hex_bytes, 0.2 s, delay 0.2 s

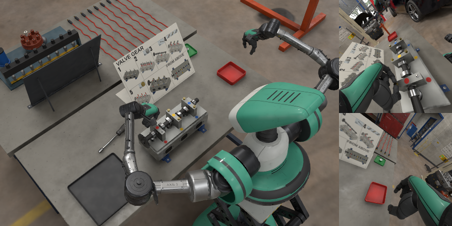R 364 1153 1266, 0 100 -1, -43 1 90, 22, tips 15 21 124, 16 72 125, 6 44 74, -10 40 66, -21 39 60. L -101 1251 897, 0 100 -1, -59 -1 -81, 0, tips 18 -35 106, 19 -56 107, 7 -44 64, -10 -41 57, -22 -41 52. Base. Camera 1404, -1 80 61, 100 2 0

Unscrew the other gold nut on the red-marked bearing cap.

800800800800800800C478008008008008008008008008008008008008008008008018097FD7F4811386FF8800800800800800800800800800800800800800800800800800800
